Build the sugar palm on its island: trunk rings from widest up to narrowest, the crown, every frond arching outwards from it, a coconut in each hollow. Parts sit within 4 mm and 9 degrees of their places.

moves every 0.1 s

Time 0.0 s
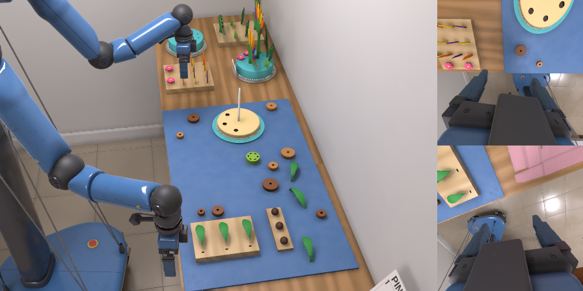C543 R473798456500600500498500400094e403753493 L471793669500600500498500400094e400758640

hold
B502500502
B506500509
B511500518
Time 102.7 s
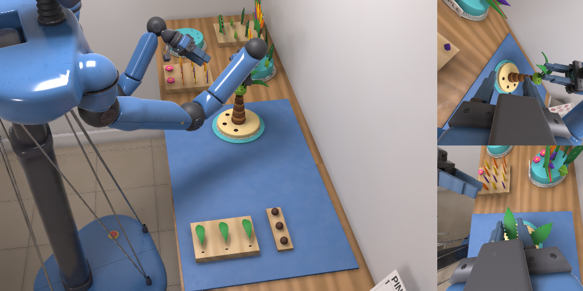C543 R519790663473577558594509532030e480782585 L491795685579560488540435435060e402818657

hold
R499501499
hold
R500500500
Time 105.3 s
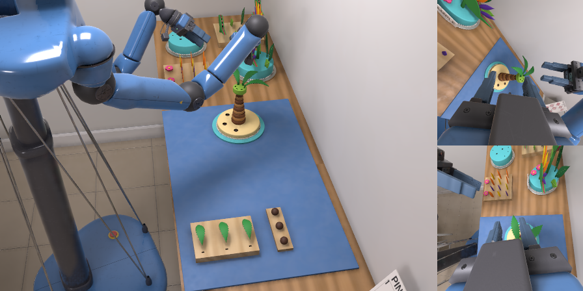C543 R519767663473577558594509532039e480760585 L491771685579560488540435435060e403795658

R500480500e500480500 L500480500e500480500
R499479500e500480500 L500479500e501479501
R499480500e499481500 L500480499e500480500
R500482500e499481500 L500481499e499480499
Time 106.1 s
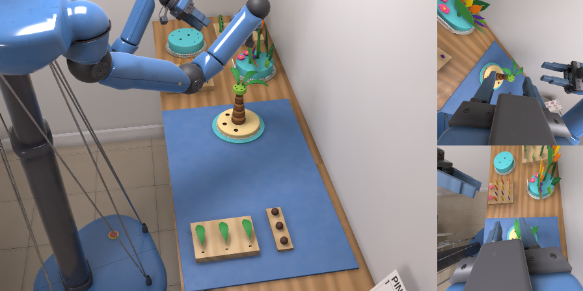C543 R519751663473577558594509532039e480742585 L491755685579560488540435435060e403778657

R499480500e500480500 L500480500e500480500
R499480500e499480500 L500480500e500480500
R500479500e500480500 L500480499e500480500
R500480500e500480500 L500480500e500480500
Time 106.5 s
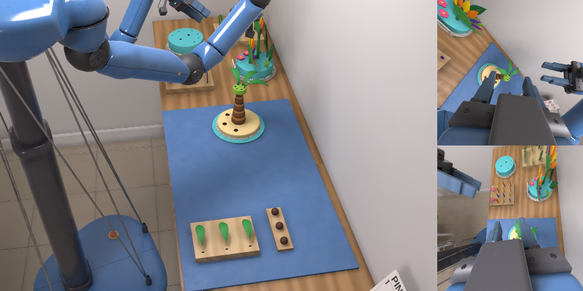C543 R519741663473577558594509532039e480733585 L491745685579560488540435435060e403769657

R500483500e499481500 L500483500e498481499
R500487500e498484499 L499487500e496482497
R500492499e499490499 L499492500e497489498
hold
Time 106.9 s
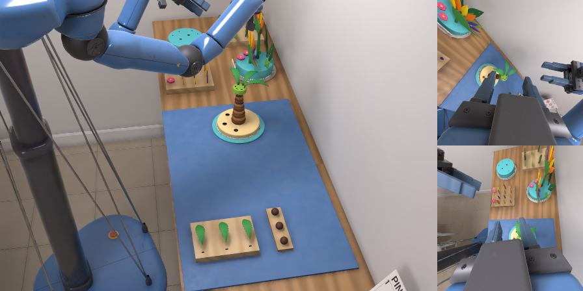C543 R519735663473577558594509532039e479727585 L490739685579560488540435435060e402762657

R500499500
hold
hold
hold
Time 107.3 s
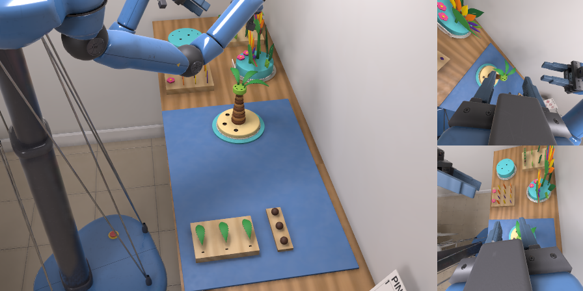C543 R519735663473577558594509532039e479727585 L491739685579560488540435435060e402762657

R500502493498503501504
R502508485497507502500
R505517474496513505500 L500499499
R507524463494519507500
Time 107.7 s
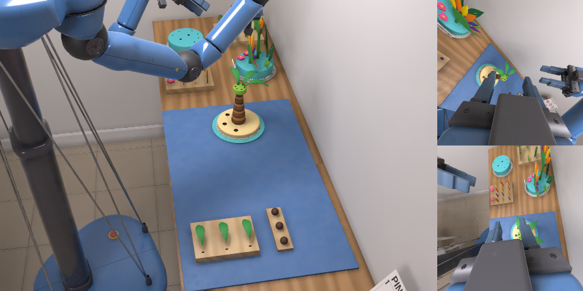C543 R520739657477578557597514520043e478732581 L490739685579560488540435436060e402762657

R509528454492523508500
R510531451492525509500
R509532450493526509500
R508532450493527509500
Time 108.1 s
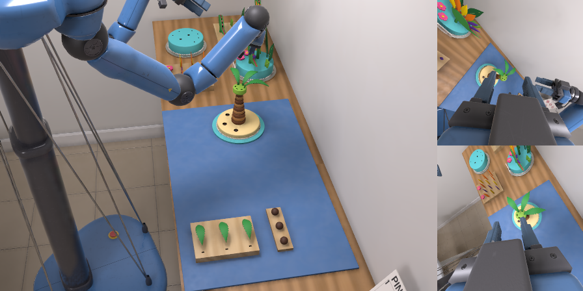C543 R525752636488582555595527481043e473745568 L491739685579560488540435435060e402762657

R507532450492529509500 L499499500
R506532450492530510500
R504532449492530510500
R503531448492530510500
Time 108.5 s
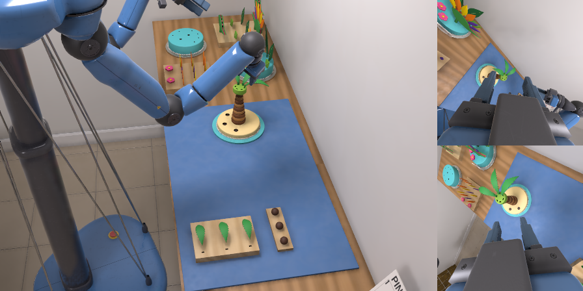C543 R527767614499588548572534439043e464754557 L490739685579560488540435435060e402762657

R502531448492532510500
R501531448491533509500
R498531447491533509500
R496530446491533509500
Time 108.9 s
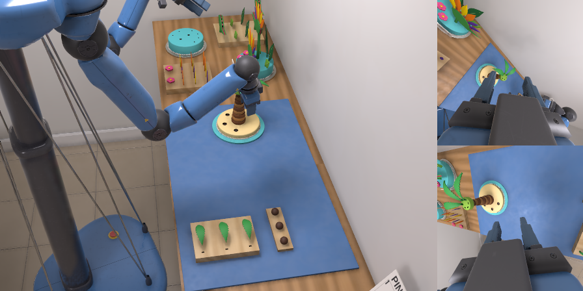C543 R528781591507593535528532410043e455761548 L491739685579560488540435435060e402762657

R494530446490534509500
R492529447490534509500
R490528447490533508500
R489528446490533507500
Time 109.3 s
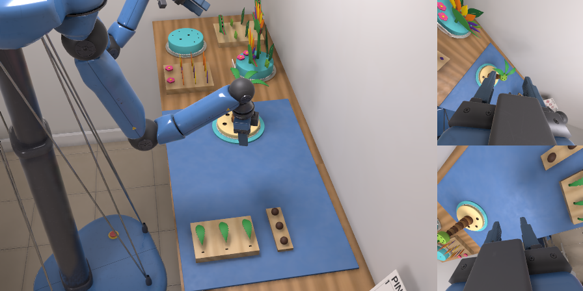C543 R524794567508598518475519405043e447764542 L491739685579560488540435435060e402762657

R488528446490533505500
R486528447490532504500
R485527448490531502500
R484527448490531501500
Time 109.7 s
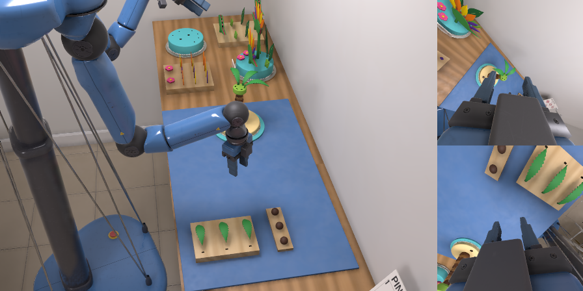C543 R519806543506600500432504427043e438767538 L491739685579560488540435435060e402762657

R484528448490530500500
R484527448491528498500
R484526450491526497500
R485525454492524496500
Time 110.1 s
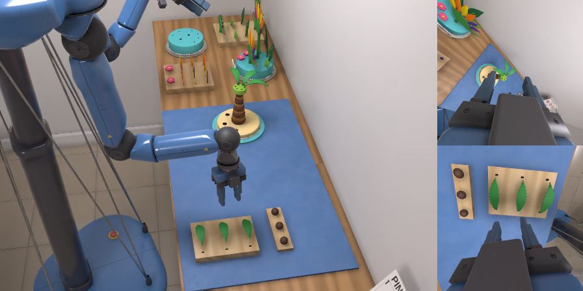C543 R511818520504599484407498463043e430768536 L491739685579560488540435435060e402762657

R488519464494518496500
R492513476496512497500
R497506488497506498500
R499502495
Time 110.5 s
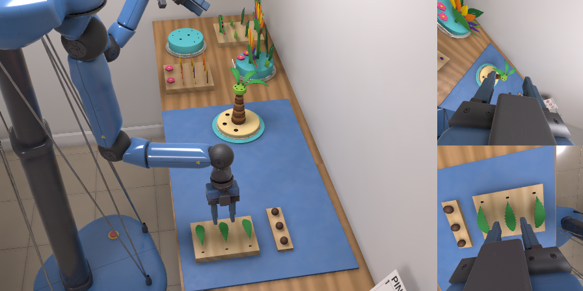C543 R508824509504597477402500482043e426768535 L490739685579560488540435435060e402762657

R500500499500501500500
hold
hold
hold
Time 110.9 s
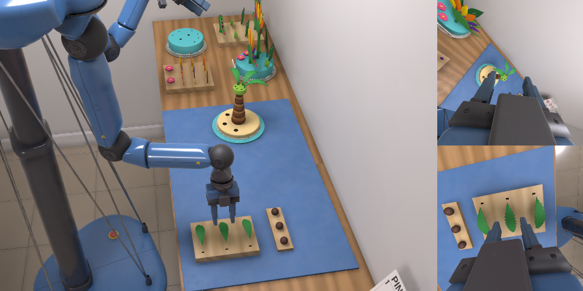C543 R508825509504597477401500484043e426768535 L491739685579560488540435435060e402762657

R500504500
R500508501
R500512501
R500514501500501500500
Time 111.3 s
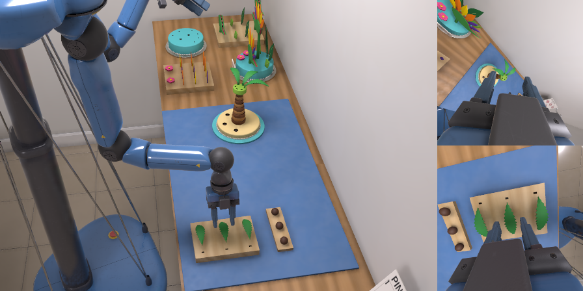C543 R508829509504597477401500484043e427768535 L490739685579560488540435435060e402762657

R500514500
R500513500500500500496
R500510500
R500506500
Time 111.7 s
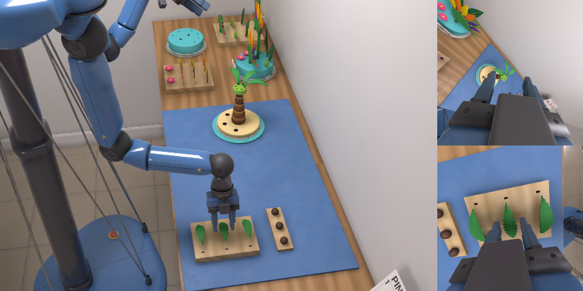C543 R508834509503597477401500484043e427768535 L491739685579560488540435435060e402762657

hold
R500501500500500500496
R500500500
R500500500500500500496
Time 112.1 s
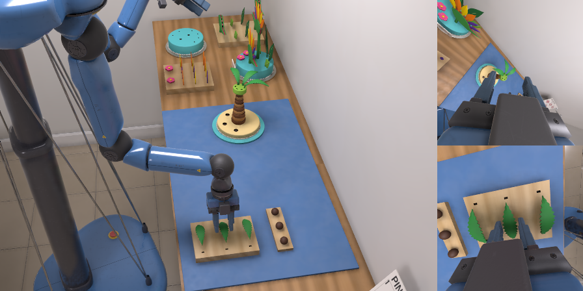C543 R508834509503597477401500484035e427768535 L491739685579560488540435435060e402762657

hold
R500500500500500500496
hold
hold
R500493499
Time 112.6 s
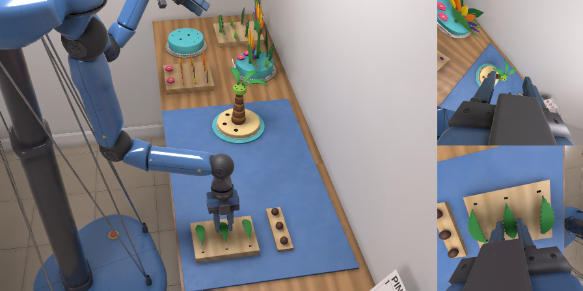C543 R508834509503597477401500484030e427768535 L491739685579560488540435435060e402762657

R500486500500499500506
R502483504500496501500
R504482510500491503500
R509478523501480506500
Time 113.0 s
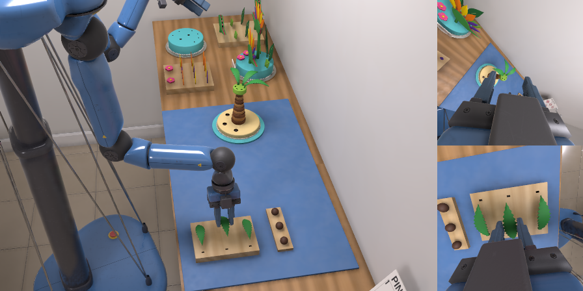C543 R509828511503597477403498477030e428768535 L490739685579560488540435435060e402762657

R514474535502470509500
R516473543503463510500
R517475546504460510500
R516478547504459509500
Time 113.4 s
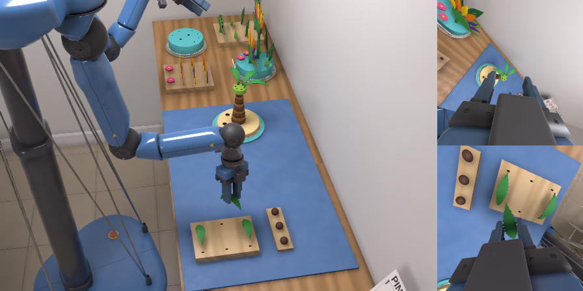C543 R515816528501598481428488431030e435767537 L491739685579560488540435435060e402762657

R515479547505458508500
R514481546505458507500
R513483546505458506500
R512484546505457505500
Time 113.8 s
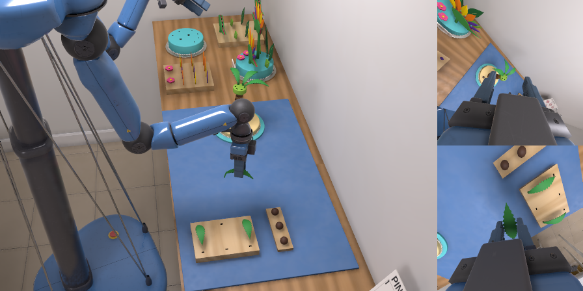C543 R521808549500599488485488402030e445765541 L491739685579560488540435435060e402762657

R511485546506458503500
R509486546506458502500
R507487546505458502500
R506487547505457502500
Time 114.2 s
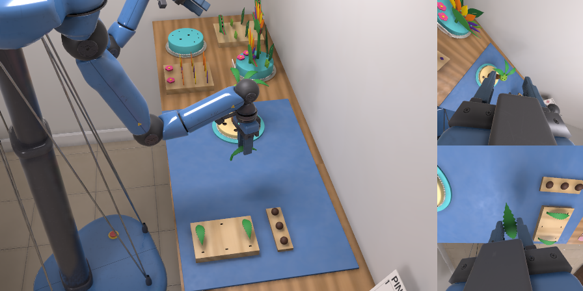C543 R525802570500600496548496412030e452762547 L491739685579560488540435435060e402762657

R505488546506458501500
R503488547506458501500
R501488547505457501500
R498488548505458501500
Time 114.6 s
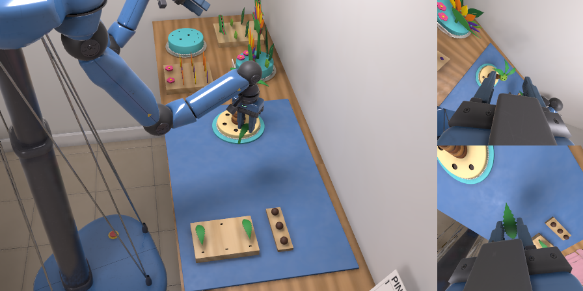C543 R527797590498600504591503460030e458758555 L491739685579560488540435435060e402762657

R496488549506458501500
R494487550507458501500
R493486550506458501500
R490486551506458501500
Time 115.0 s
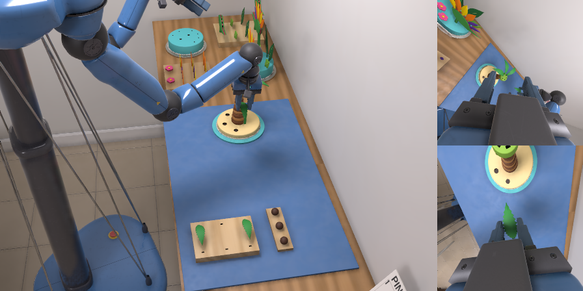C543 R524791612492599509597506523030e464752565 L491739685579560488540435435060e402762657

R487486553506458502500
R484485553506458503500
R481485552506458505500
R479488550505460508500
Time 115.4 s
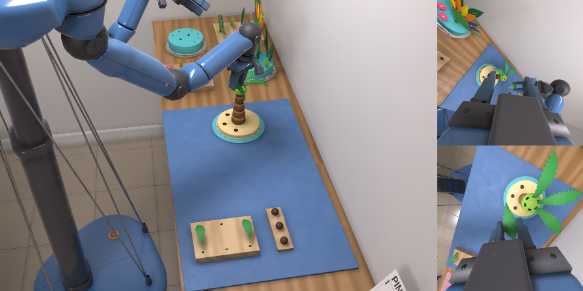C543 R517785636480598509563506577030e469741579 L491739685579560488540435435060e402762657

R479492545505463510500
R483498534505471509500
R489503522504481507500
R494503510503491504500
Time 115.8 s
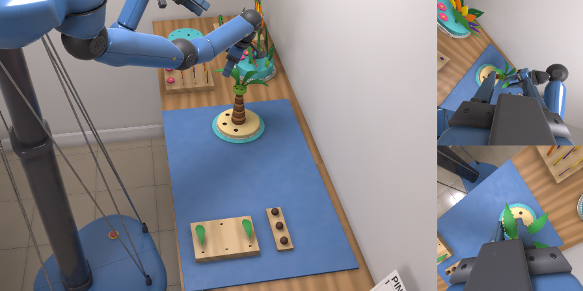C543 R510784651465593503523506597030e475724593 L491739685579560488540435436060e402762657

R498501502501497502500
hold
hold
hold
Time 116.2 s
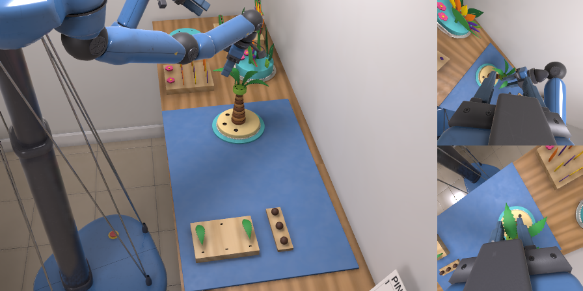C543 R510784652463593503520505598030e476721594 L491739684579560488540435435060e402762657

hold
hold
hold
hold
hold
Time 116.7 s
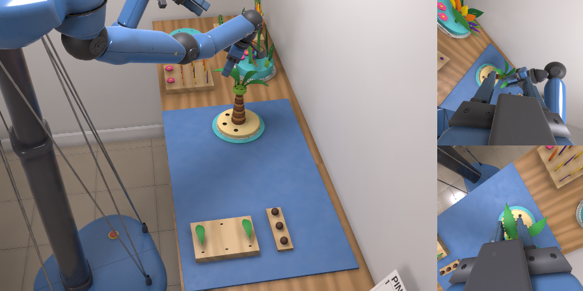C543 R510784652463593502520505598030e476722594 L491739685579560488540435435060e402762657

hold
R499501500499499498500
R498503501
R498504501499499498500
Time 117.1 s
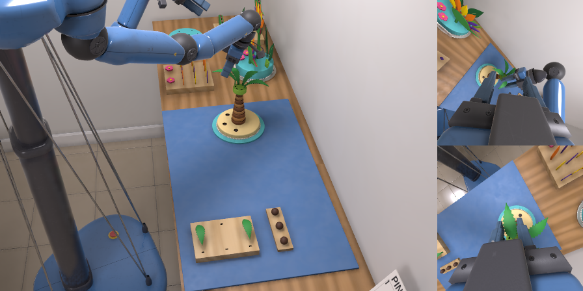C543 R509785652465594501519506598030e475722594 L491739685579560488540435435060e402762657

R499504500499499498500
R500505500
R500505499499500500500
R500504499
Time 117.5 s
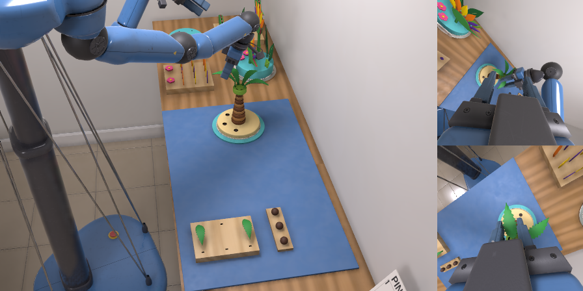C543 R509787652466594499519507598030e475722595 L491739685579560488540435435060e402762657

R500505500
R500506500500501500500
R500505500
R500504500500501500500
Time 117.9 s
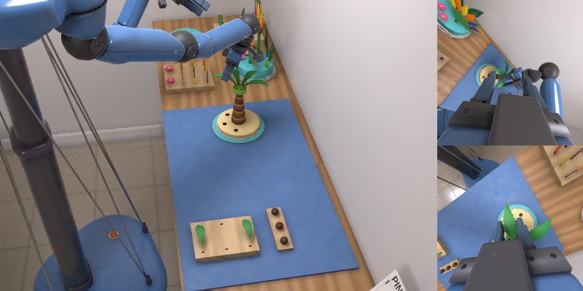C543 R509790652466594500520508598030e475720595 L491739685579560488540435435060e402762657

R500502500
hold
R500500500
hold
hold
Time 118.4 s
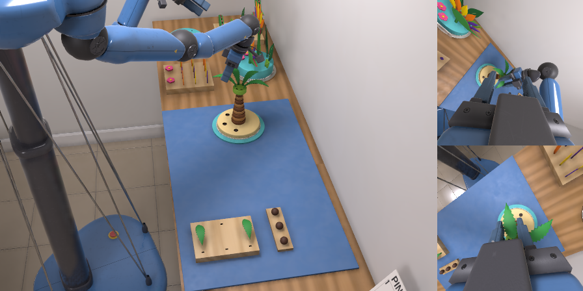C543 R509791652466594500520508598030e475720595 L491739685579560488540435435060e402762657

R500499500501501500510
R500499500500501500509
R499500499500500500500
hold
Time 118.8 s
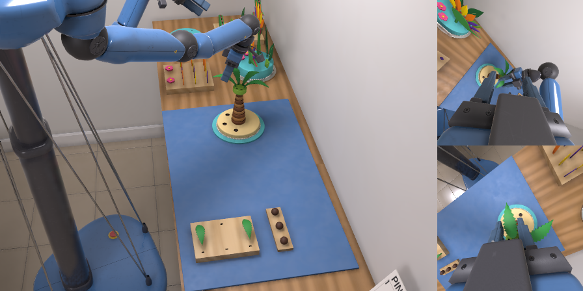C543 R509790652466594500521507598039e475721595 L491739685579560488540435435060e402762657

hold
hold
R500499500
R502494500
R503489499500501500500
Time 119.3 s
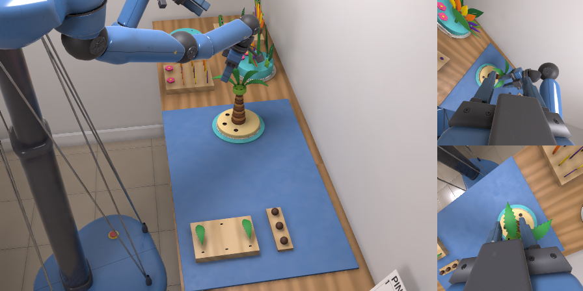C543 R509790652466594500521507598039e475721595 L491739685579560488540435435060e402762657

R505489493499505499500
R507493485498512497504
R511497475498521495500
R514501464497529494500
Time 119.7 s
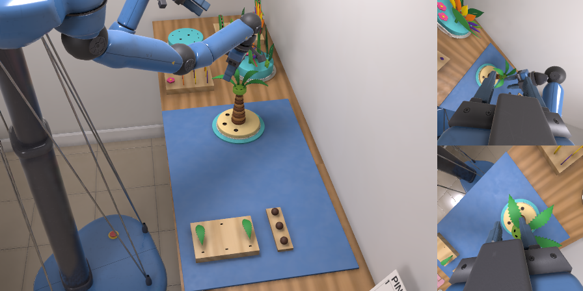C543 R513786646471596504538508592039e473731588 L491739685579560488540435436060e402762657

R514506456496536495500
R513510452496540496500
R511512450496542496500
R508513450495542498500
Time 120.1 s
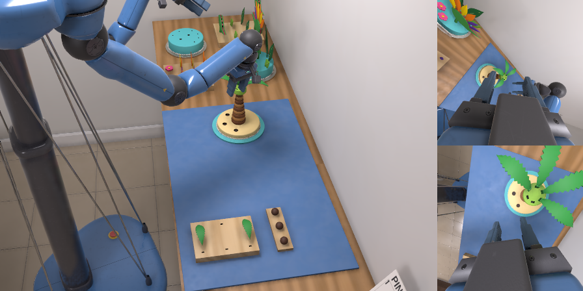C543 R519790626483598513583507555043e466748571 L491739684579560488540435435060e402762657

R505513452495542500500
R503513452495543501500
R500513453496543502500
R498512453496542502500
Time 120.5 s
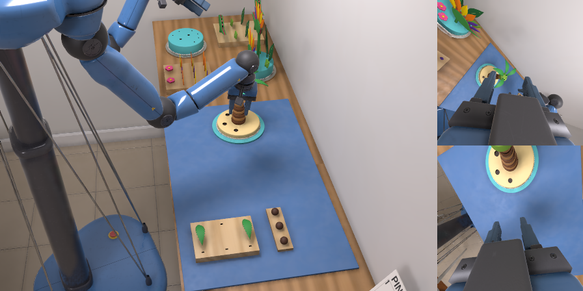C543 R520796605491599515599510492043e458757558 L491739685579560488540435435060e402762657

R495512454496542503500
R493513454496542504500
R492513455496542504500
R490512455496542505500
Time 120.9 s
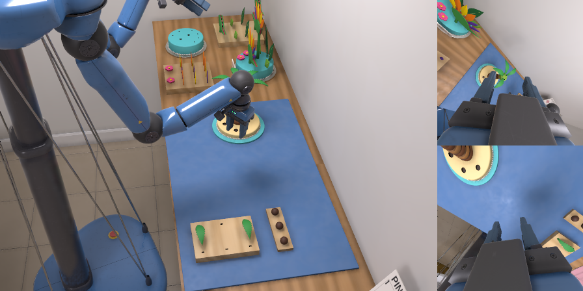C543 R518801584495599513574513434043e449763548 L491739685579560488540435435060e402762657

R488512455496542505500
R487513455496542505500
R485514455496542505500
R484514454496542505500
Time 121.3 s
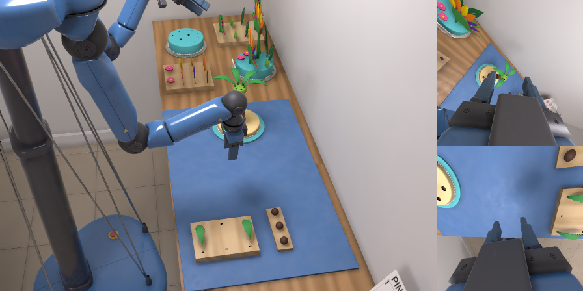C543 R512807564496599511518512402043e439767541 L491739685579560488540435435060e402762657

R483513453496542505500
R481514452496542504500
R480515450496542504500
R479516449497542503500
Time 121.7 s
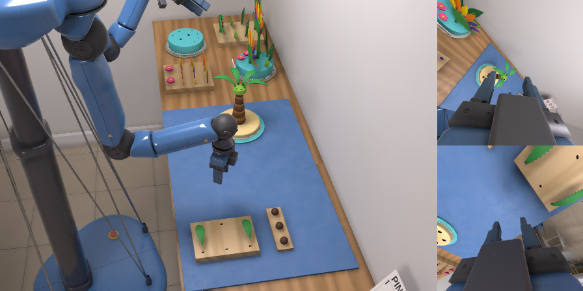C543 R504813543495599509455506411043e428768537 L491739685579560488540435435060e402762657

R478516448497541502500
R478517447497540502500
R478517448498538502500
R479516450498535501500
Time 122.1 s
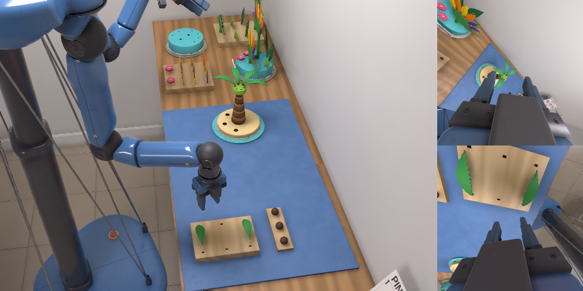C543 R495820520497600509412502453043e420769537 L490739685579560488540435435060e402762657

R483513460498527501500
R489509472499519501500
R494505484499511500500
R498502494
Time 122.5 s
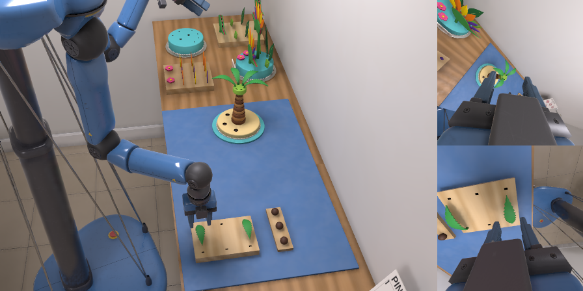C543 R489825507499600508401500483043e418769537 L490739685579560488540435435060e402762657

R500500499
hold
R500500500500500500500
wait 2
R500503500
